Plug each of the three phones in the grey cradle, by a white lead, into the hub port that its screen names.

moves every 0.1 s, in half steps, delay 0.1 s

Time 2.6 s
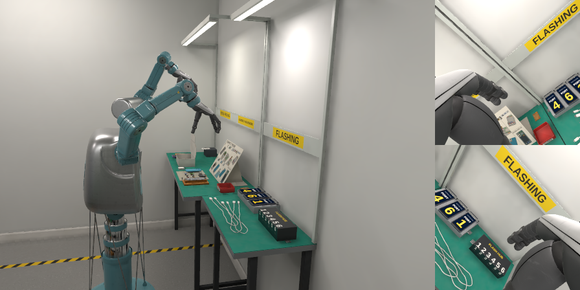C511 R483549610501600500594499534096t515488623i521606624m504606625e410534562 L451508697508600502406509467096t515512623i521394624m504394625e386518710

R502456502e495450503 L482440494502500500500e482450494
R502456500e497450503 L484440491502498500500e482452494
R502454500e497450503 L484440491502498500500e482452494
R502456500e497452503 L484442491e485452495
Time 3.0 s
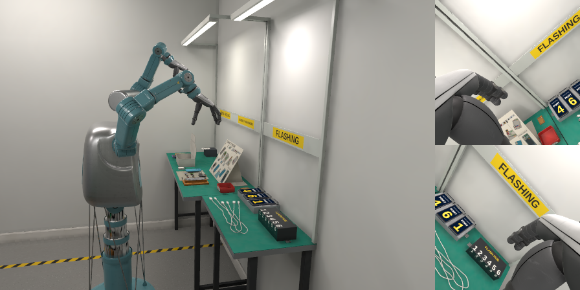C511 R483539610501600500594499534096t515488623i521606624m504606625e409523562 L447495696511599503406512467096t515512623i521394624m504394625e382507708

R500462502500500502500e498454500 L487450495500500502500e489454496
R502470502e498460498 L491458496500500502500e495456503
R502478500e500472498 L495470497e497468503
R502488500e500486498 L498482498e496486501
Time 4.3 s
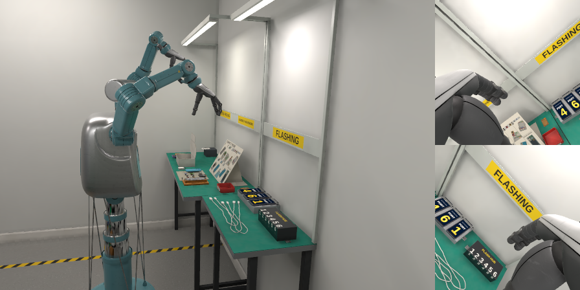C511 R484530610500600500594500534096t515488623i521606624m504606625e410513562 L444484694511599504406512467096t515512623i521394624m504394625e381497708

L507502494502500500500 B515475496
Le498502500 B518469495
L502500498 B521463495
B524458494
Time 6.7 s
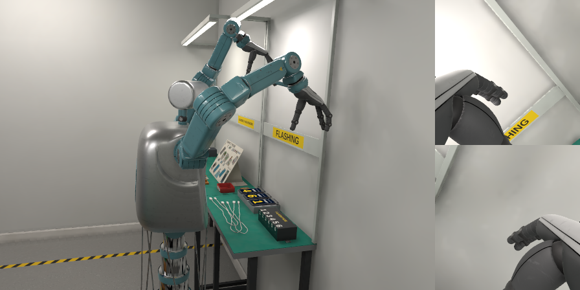C511 R573530504500600500597500523096t515488623i521606624m504606625e494514465 L542484592512599503403512478096t515512623i521394624m504394625e481498613

hold
hold
hold
hold
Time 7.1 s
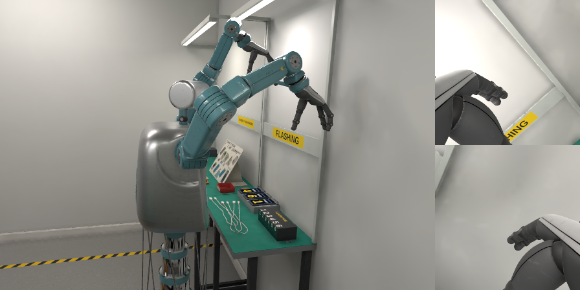C511 R572530505500600500597500523096t515488623i521606624m504606625e493514465 L542484592512599503403513478096t515512623i521394624m504394625e480498613

hold
hold
hold
E504502
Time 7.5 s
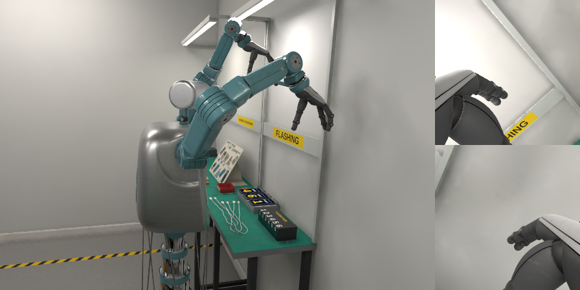C511 R573530504500600500597500523096t515488623i521606624m504606625e493514465 L542484592512599503403512478096t515512623i521394624m504394625e481498613

E524510
E555523
E585536
E602542
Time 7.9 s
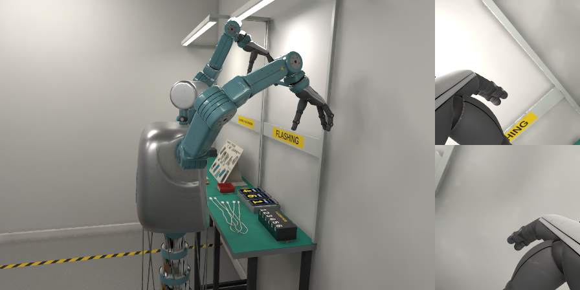C511 R573530504500600500597500523096t515488623i521606624m504606625e494514465 L543484592512599503403512478096t515512623i521394624m504394625e481498613

E597541
E573530
hold
hold
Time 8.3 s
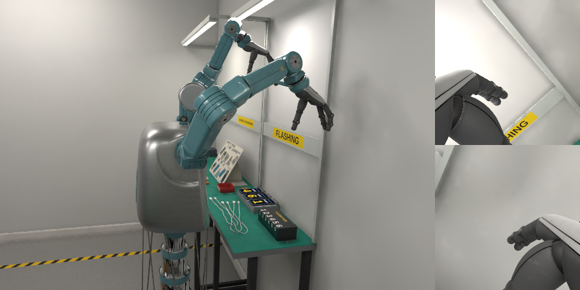C511 R573530504500600500597500523096t515488623i521606624m504606625e494514465 L543484592512599503403512478096t515512623i521394624m504394625e481498613

hold
hold
hold
hold
hold
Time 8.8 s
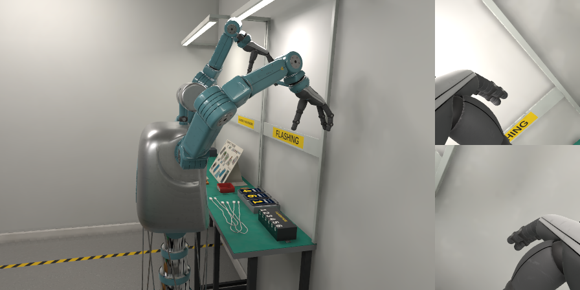C511 R573530504500600500597500523096t515488623i521606624m504606625e494514465 L543484592512599503403512478096t515512623i521394624m504394625e481498613

Lm500501500
Li498500500m500515500
Li496500500m500547485
Li495500500m501555465
Lm502540454
Li498500500m502517465
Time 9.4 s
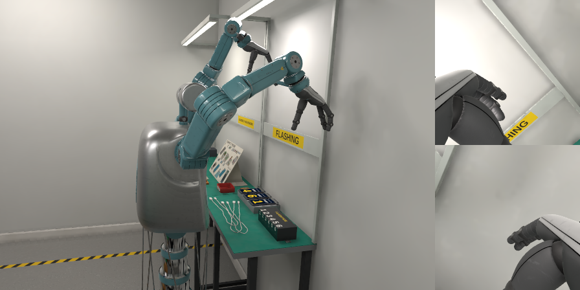C511 R573530504500600500597500523096t515488623i521606624m504606625e494514465 L543484592512599503403512478080t515512623i517394624m504440610e481498613

hold
hold
hold
R501510504500492500500 L494488499500502492500t500495501i500505501m500500499e504484552
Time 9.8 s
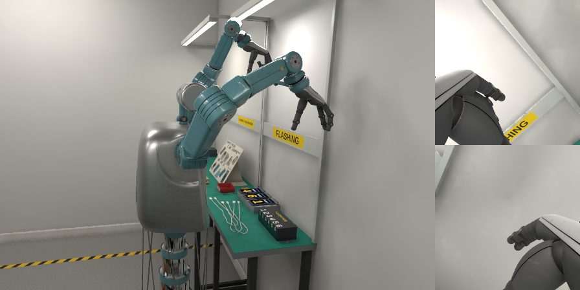C511 R573530504500600500597500523096t515488623i521606624m504606625e494514465 L543484592512599503403512478072t515512623i516395624m506456575e481498613

R502518509500484498500 L496512509500500498500t500489501i500511501e508474600
R501522513502480499500 L499538522501498506500t500487501i500512501e505480602
R505526515502478499500 L498544524t500489499i500513495e501488584
R506544520502474500500 L494550525t500489493i500513487e497494594
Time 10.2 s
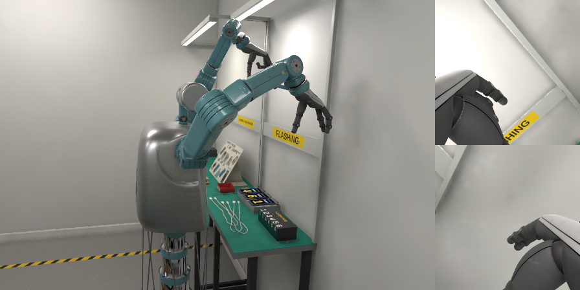C511 R573534506501600501594499534096t515488623i521606624m504606625e495518462 L542488595513599504403513478053t515500624i516407625m506456574e481493632

R506558526502470499500 L488566534498500501500t500488485i500513483e498500606
R508572535502466499500 L483580547t501490484i501510488e501510613
R511582542502464499500 L484588554500498502500t501491489i501510495e501518609
R513590542502462499500 L484592554t501489495i501510499e499524600
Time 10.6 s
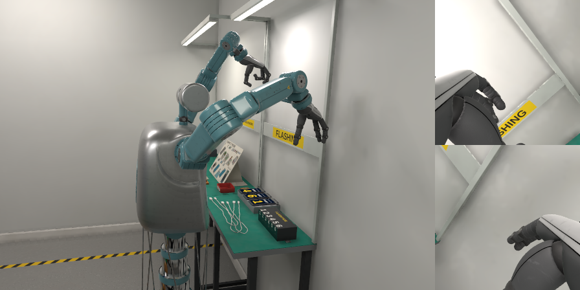C511 R575547513501600502584498554096t515488623i521606624m504606625e500525459 L539502603512599503404513477030t516486609i516424608m506456574e481495655

R511590542504462499500 L482594551t500490498i501512500e495530591
R511590542504462499500 L482594553t501489499i501505500e493536585
R510588543502460499500 L482594553i501505500e492538578
R510590543502460499500 L482594553500500502500t501495500i501504500e489538573
